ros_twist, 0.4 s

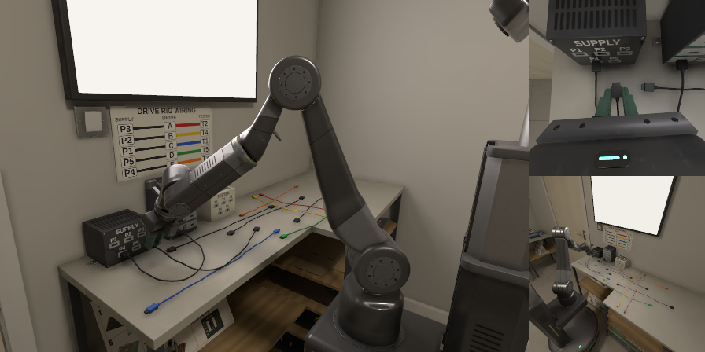R 608 216 65, 51 4 -86, 8 -100 0, 19. Base. Camera -85 652 459, 56 -79 -25, -81 -59 2

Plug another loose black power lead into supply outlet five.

twist: {linear: {x: 0.076, y: 0.019, z: -0.064}, angular: {x: -0.01, y: 0.03, z: -0.16}}
gripper: {position: 0.000}
cmd_vel: {linear: {x: 0.000, y: 0.000}, angular: {z: 0.000}}
